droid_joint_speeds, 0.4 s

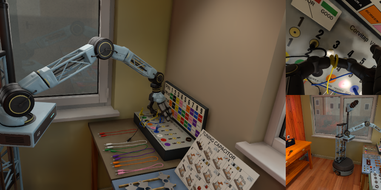R joints -37 58 -3 64 -3 52 75, 797 493 880, 14 -2 -99, 79 -61 12, 7, tips 0 -17 158, 30 95 176, 0 12 160, -30 106 171. Torso joints 501. Base. Camera 609 -1118 1631, 4 93 -35, 100 -2 8

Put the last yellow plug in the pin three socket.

[-0.01, -0.02, 0.00, 0.05, 0.00, -0.07, 0.01, 1.00, 0.000, 0.000, 0.000, 0.000, 0.000, 0.000, 0.000, 0.000, 0.000, 0.000, 0.000, 0.000, 0.000, 0.000, 0.000, 0.000]
